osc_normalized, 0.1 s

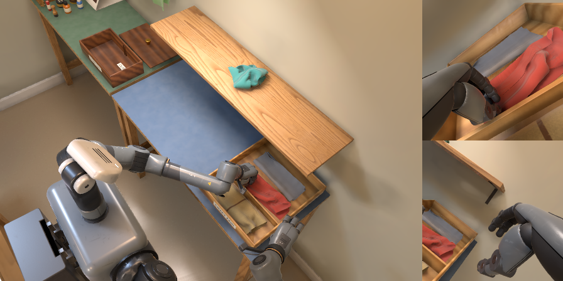R 548 -256 1085, 47 21 -86, 83 23 51, 56, tips 17 10 124, 27 83 125, 6 83 124, -16 83 121. L 653 28 871, 6 -5 -100, -99 -9 -6, 3, tips 17 -37 123, 24 -57 125, 6 -57 125, -14 -58 121. Base. Camera 42 -456 2259, 36 44 -82, 82 -57 5

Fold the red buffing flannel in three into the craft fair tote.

[0.000, 0.000, 0.000, 0.000, 0.000, 0.000, -0.17, 0.000, 0.000, 0.000, 0.000, 0.000, 0.000, 0.000, 0.000, 0.000, 0.000, 0.000, 0.000, -0.001, -0.001, -0.008, 0.000, 0.000, 0.000, 0.90, 0.000, 0.000, 0.000, 0.000, 0.000, 0.000, 0.000, 0.000, 0.000, 0.000, 0.000, 0.000, 0.000, 0.000, 0.000]
